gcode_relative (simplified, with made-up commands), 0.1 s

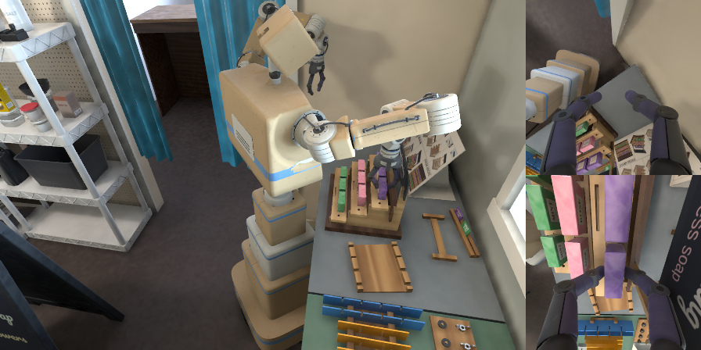R 317 -254 991, -1 -1 -100, 79 -61 0, 19, tips 0 -17 145, 0 19 146. L 376 318 1136, -1 4 -100, 94 33 0, 34, tips 0 26 146, 0 -25 147. Base. Camera -405 -902 1813, 28 72 -64, 91 -42 -8

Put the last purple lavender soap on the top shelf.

T1 G91 G1 X0.2 Y0.1 Z-0.7 A0.0 B0.0 C0.0 S5.8
T1 M100 (thumb) 0.0 -19.1 8.5
T1 M100 (index) 0.0 27.5 14.0
